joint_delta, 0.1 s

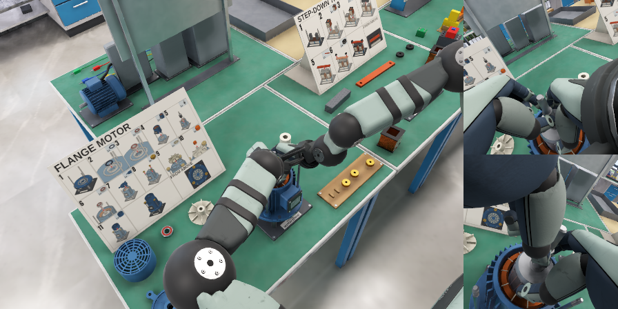R joints 117 25 57 109 50 26 22, 564 -81 175, 17 40 -90, 91 -41 -1, 46, tips 11 10 105, 20 68 105, 5 69 105, -8 36 47. L joints 111 14 68 92 39 10 -7, 564 -77 217, -5 -46 -88, -99 11 0, 1, tips 13 -30 104, 13 -50 106, 5 -36 59, -9 -34 53. Torso joints 747. Base. Camera 179 297 902, 53 -35 -77, -64 -76 -10

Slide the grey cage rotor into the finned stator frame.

R504502502503503497501485t505539487i498481496m499480494r500500500 L505501502504504498504499t505468481i508535478m500500497r500500498 B500500500
